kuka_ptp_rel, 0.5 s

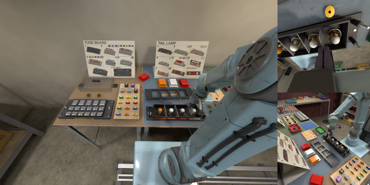R joints -7 4 -32 137 -9 47 -39, 334 -118 91, 0 0 -100, 0 -100 0, 2. Torso joints 431. Base. Camera 18 186 576, 66 1 -76, 2 -100 0

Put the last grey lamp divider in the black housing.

PTP_REL {A1 1.72, A2 3.96, A3 0.51, A4 2.77, A5 5.98, A6 -7.01, A7 -2.61}
GRIP(0.0)
